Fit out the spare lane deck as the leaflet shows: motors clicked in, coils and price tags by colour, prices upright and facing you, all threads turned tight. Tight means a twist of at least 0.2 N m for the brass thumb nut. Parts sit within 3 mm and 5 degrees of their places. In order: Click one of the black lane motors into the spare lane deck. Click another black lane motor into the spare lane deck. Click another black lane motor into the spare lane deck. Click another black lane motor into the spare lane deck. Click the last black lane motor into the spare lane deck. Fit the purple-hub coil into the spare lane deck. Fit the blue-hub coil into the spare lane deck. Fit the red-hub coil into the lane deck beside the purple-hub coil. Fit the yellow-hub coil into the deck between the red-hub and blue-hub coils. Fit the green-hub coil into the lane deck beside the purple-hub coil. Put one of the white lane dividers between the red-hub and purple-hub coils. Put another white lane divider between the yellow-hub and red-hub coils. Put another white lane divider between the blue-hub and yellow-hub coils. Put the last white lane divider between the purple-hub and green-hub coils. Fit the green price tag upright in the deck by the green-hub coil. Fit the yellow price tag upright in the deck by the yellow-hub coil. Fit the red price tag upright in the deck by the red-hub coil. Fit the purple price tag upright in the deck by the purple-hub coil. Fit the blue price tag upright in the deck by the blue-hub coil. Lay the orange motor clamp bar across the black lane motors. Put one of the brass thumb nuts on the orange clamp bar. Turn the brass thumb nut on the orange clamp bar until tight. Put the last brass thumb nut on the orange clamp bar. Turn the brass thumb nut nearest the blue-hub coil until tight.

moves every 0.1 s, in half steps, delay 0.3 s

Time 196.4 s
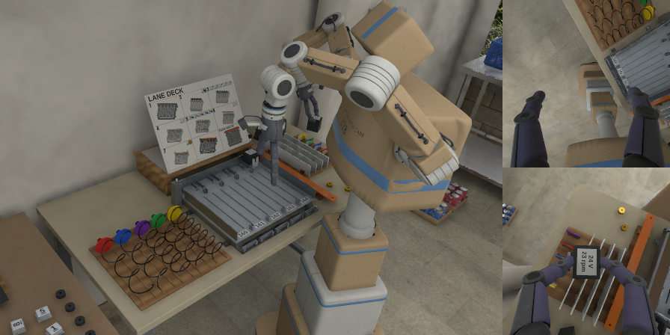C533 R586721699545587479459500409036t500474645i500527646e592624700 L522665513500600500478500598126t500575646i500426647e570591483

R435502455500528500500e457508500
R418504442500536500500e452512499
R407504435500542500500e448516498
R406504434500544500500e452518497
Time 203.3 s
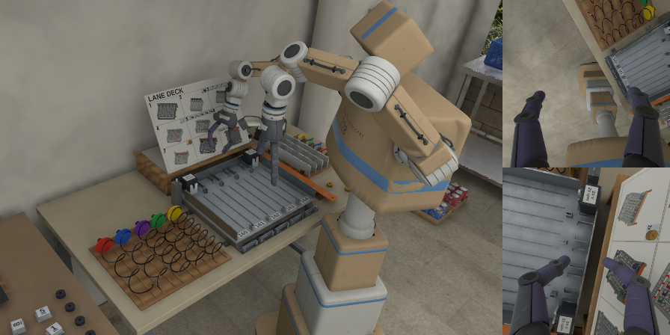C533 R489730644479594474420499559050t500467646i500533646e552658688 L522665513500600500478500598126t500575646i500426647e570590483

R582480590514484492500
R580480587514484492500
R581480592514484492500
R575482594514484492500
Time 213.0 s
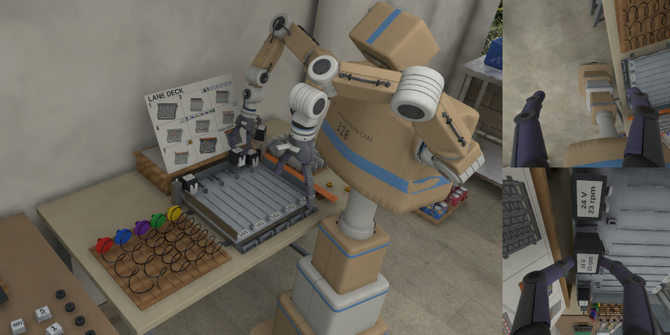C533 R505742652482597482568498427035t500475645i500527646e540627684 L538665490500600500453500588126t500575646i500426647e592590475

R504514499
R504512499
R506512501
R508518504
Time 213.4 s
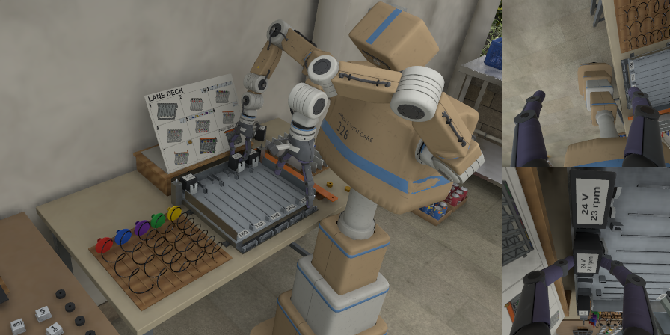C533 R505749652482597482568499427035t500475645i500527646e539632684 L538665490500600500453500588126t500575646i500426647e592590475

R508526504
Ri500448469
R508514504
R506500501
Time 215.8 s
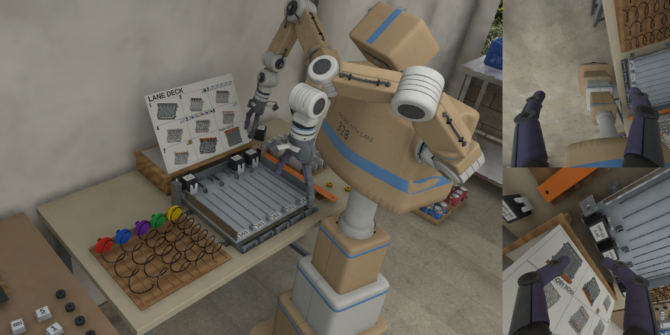C533 R517728675475597496510499400049t500466646i500532647e554607682 L538665490500600500453500588126t500575646i500426647e592591475

R543526573500566500500
R531526580500568500500
R521528583502570499500
R511528583502570499500
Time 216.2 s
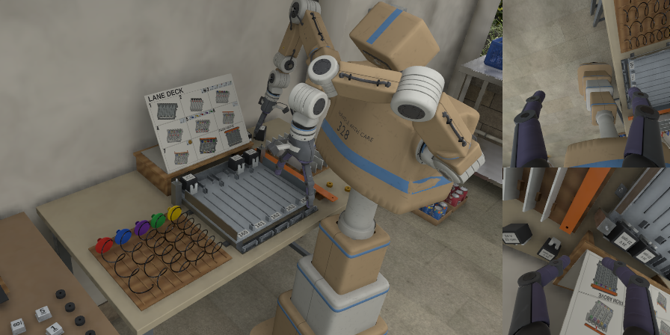C533 R528733690476597509462499407049t500466646i500532647e557609684 L538665490500600500453500588126t500575646i500426647e592591475

R506528584502572499500
R507526581502570499500
R507528578501570502500
R507528578501572502500
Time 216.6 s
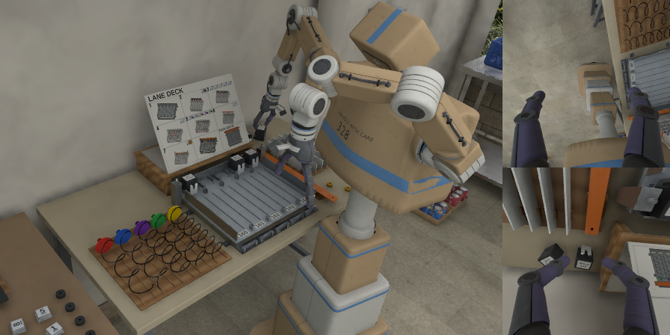C533 R530739708484597519422499437050t500466646i500532647e554616686 L538665490500600500453500588126t500575646i500426647e592591475

R508528579502572499500
R509526577502570499500
R509528577503568500500
R507528558503552500500
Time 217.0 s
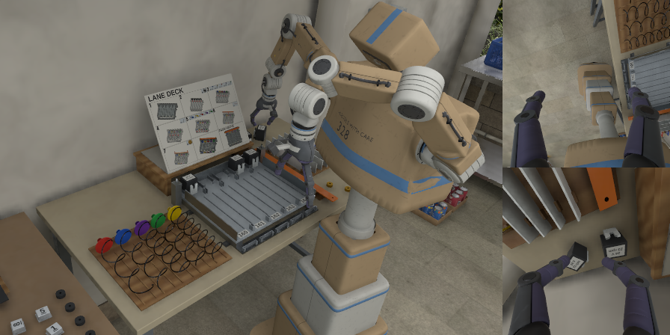C533 R532746724495597524402500482050t500466646i500532647e550626688 L538665490500600500453500588126t500575646i500426647e592591475

R507524538501534502500
R505514519501518502500
hold
hold
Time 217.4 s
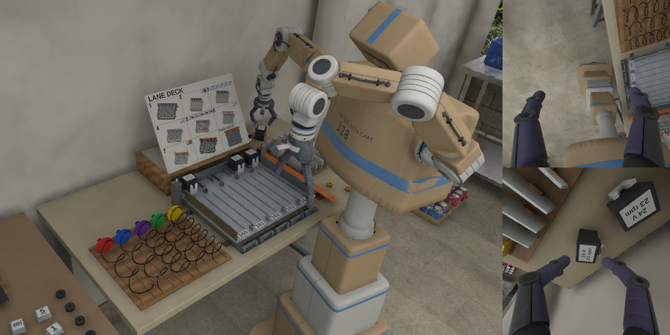C533 R533752737505597525402500520050t500466646i500532647e545638688 L538665491500600500453500588126t500575646i500426647e592591475

hold
hold
hold
R502496499
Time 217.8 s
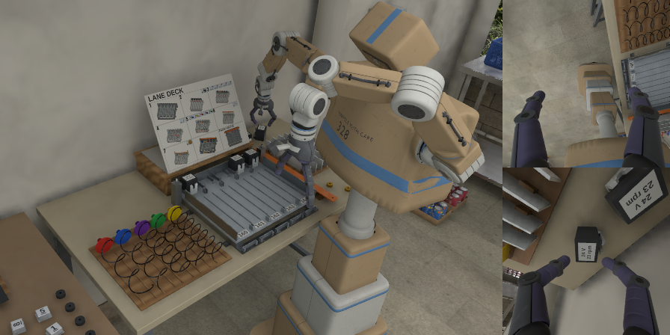C533 R533753738506597525403500523050t500466646i500532647e544639688 L538665490500600500453500588126t500575646i500426647e592591475

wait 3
R502514496
R502530496
R502532496
R502522499
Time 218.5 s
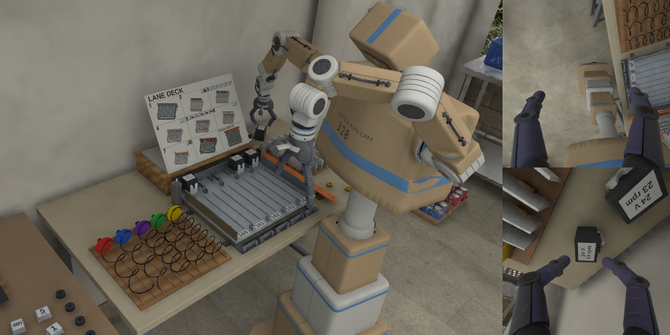C533 R533755737506597525403500523050t500466646i500532647e544640687 L538665490500600500453500588126t500575646i500426647e592591475

R504510499
hold
R503496498500500500500
hold
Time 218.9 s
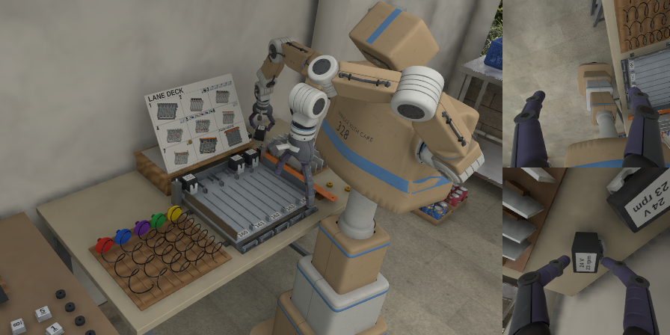C533 R533760737506597525403500523050t500466646i500532647e541646686 L538665490500600500453500588126t500575646i500426647e592591475

R502496499
Rt500505500i500495500
R503498500
Rt500505500i500495500
R503498498t500505500i500495500
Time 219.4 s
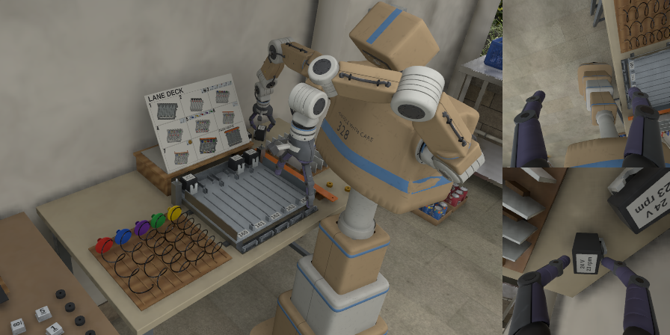C533 R533760737506597525403500523048t500467646i500532647e541646686 L538665490500600500453500588126t500575646i500426647e592591475

R503498498t500505500i500495500
Rt500504499i500493498
R502494499t500511496i500482494
R502476499t500518493i500472489
R502454499t500520493i500471489
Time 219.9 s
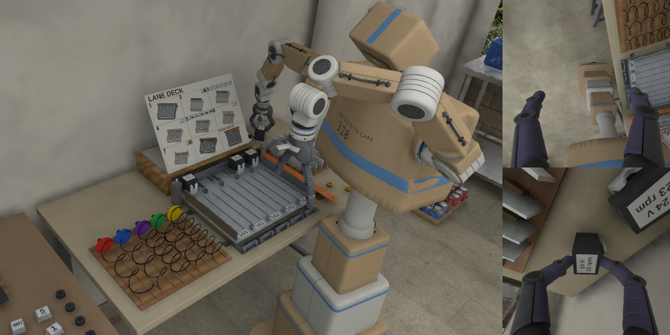C533 R533760737506597525403500523039t500473647i500528647e541646686 L538665490500600500453500588126t500575646i500426647e592591475

R503424498t500520493i500471489
R504410495500496500500e529422508
R502414483500484500500
R502434466500472500500
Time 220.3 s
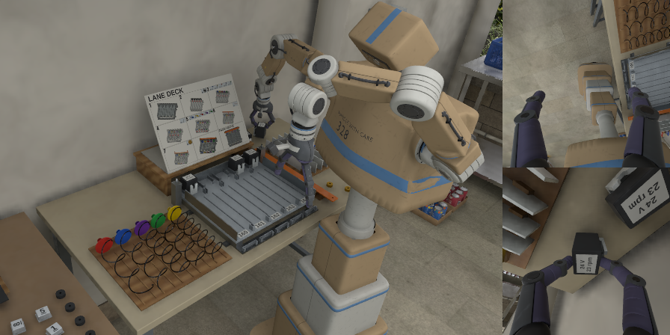C533 R533752737506597525403500523036t500474646i500526646e545638688 L538665491500600500453500588126t500575646i500426647e592591475

R497448444500454500500
R496452430500438500500
R496452420499430498500
R496454420497430500500
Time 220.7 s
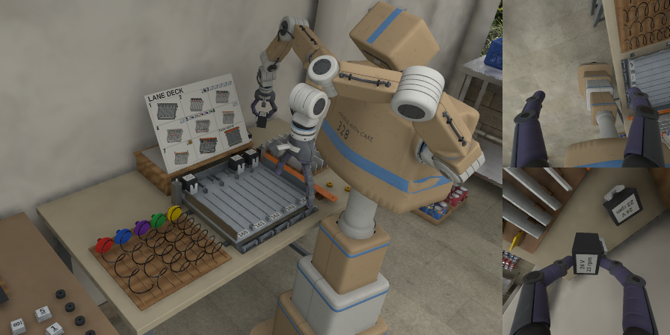C533 R532738731501596526400500504036t500474646i500526646e551622687 L538665490500600500453500588126t500575646i500426647e592590475

R498454418498430501500
R499454420498430501500
R499454420500430500500
R499454417499430498500
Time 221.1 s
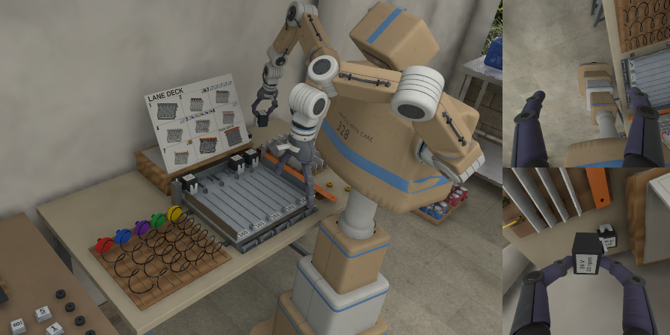C533 R531729714488597523411500455036t500474646i500526646e556609684 L538665490500600500453500588126t500575646i500426647e592590475

R494458416497434500500
R486460413497436500500
R472472411498440501500
R456484410500440500500e489496493
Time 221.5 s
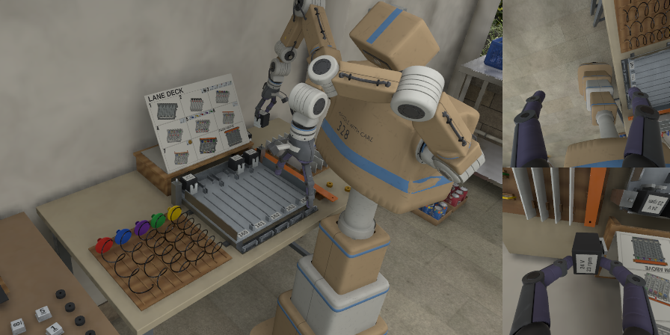C533 R529720697479597515443500418036t500474646i500526646e560598678 L538665490500600500453500588126t500575646i500426647e592590475

R440494415500440500500
R429496421500442500500
R429500424498442501500
R433504420498442501500
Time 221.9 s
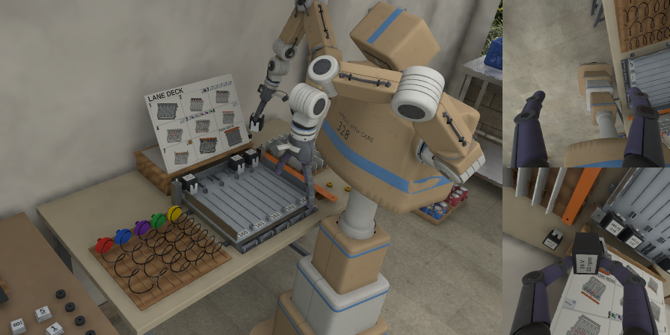C533 R520717679475597505482501402036t500474646i500526646e558596676 L538665490500600500453500588126t500575646i500426647e592590475

R441516417498444501500
R447530412498446501500
R450540409498446501500
R453542413500448500500
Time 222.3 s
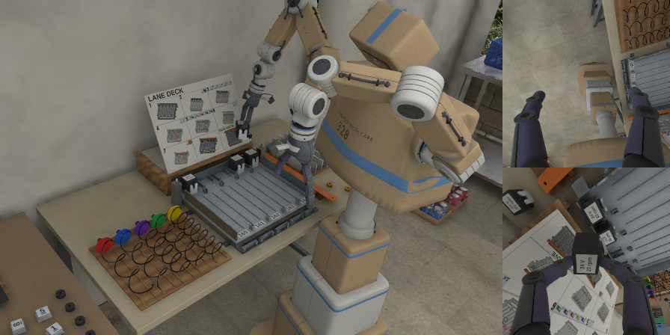C533 R505719663475597495522500403036t500474646i500526646e548601676 L538665490500600500453500588126t500575646i500426647e592590475

R456544420500452500500
R462546428500458503500e455592507
R474546450500470503500e466588506
R488542471500484503500
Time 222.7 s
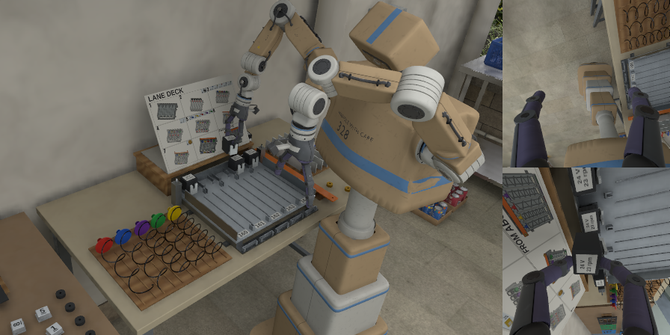C533 R494730643480597485559499420036t500474646i500526646e536616678 L537665490500600500453500588126t500575646i500426647e592590475

R497524490498494501500
hold
hold
hold
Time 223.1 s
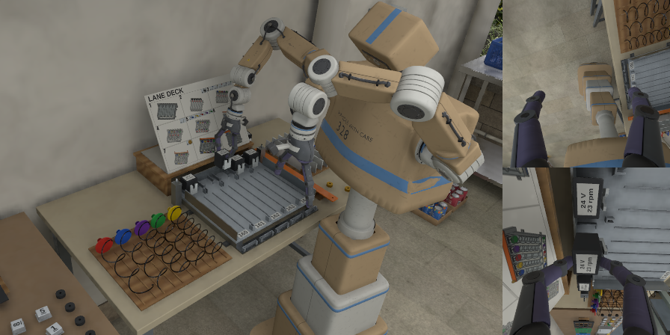C533 R491738638481597482568500427036t500474646i500526646e532631680 L538665490500600500453500588126t500575646i500426647e592590475

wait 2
R503500500t500529488i500458479
R500504500t500536482i500450469
R502510499i500449469
R503514500t500537481i500449468
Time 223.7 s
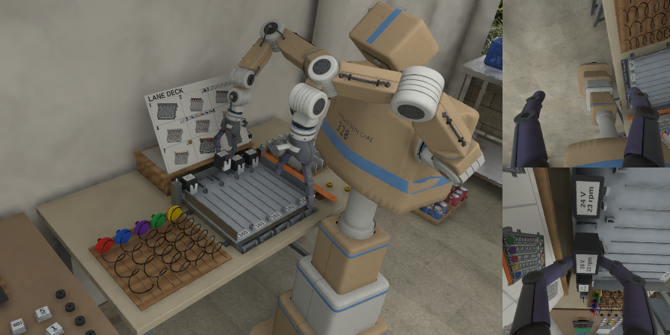C533 R491738638481597482568500427036t500474646i500526646e532631680 L538665490500600500453500588126t500575646i500426647e592590475

R503524500
R501532502500500500500
R502532503
R504528502
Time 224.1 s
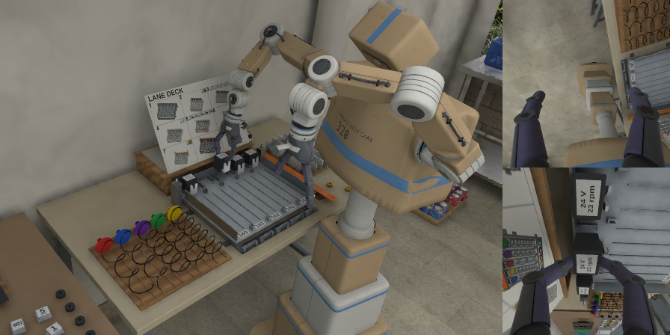C533 R490742638481597482568499427035t500475645i500526646e533637681 L538665490500600500453500588126t500575646i500426647e592590475

R504520499
R504514499
R504510499
R507512502
